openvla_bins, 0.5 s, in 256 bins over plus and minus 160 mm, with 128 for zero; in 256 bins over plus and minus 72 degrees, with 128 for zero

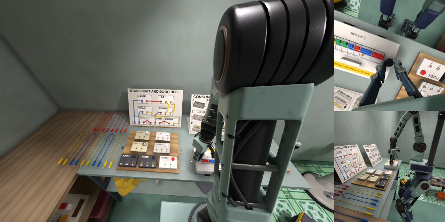R 179 262 631, 0 76 65, -85 35 -40, 24. Base. Camera 695, 0 -76 -65

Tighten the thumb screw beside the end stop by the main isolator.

128 128 128 128 128 128 62 128 128 128
